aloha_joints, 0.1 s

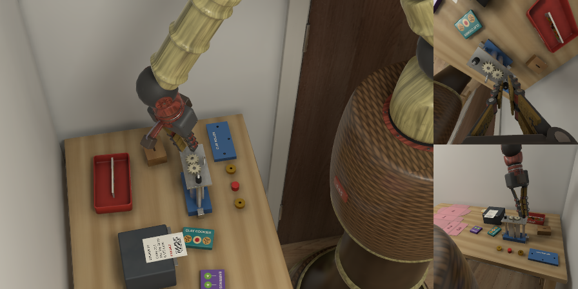R joints 17 30 31 92 -23 41 145, 495 -215 159, -26 -19 -95, 60 -80 -1, 12. Torso joints 394. Camera 749 713 1359, -21 -59 -78, -95 32 0
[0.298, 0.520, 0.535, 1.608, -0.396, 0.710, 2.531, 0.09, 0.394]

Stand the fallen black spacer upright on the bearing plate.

[0.298, 0.520, 0.537, 1.609, -0.398, 0.707, 2.533, 0.06, 0.394]
